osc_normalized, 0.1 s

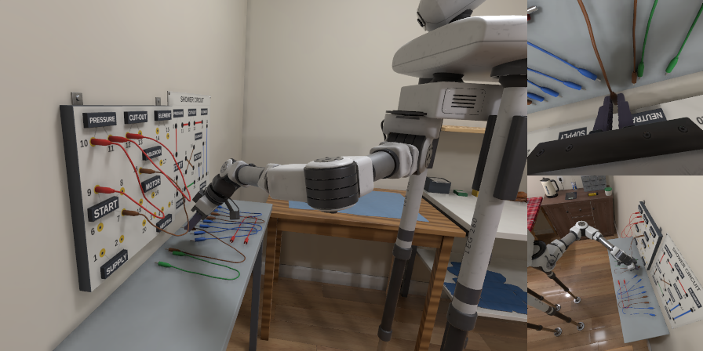R 829 -57 871, 58 -10 -81, 18 98 1, 10. Base. Camera 618 771 1247, 0 -97 -24, -100 -1 6

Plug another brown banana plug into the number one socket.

[-0.055, 0.001, 0.151, 0.000, 0.000, 0.000, 1.00, 0.000, 0.000, 0.000]
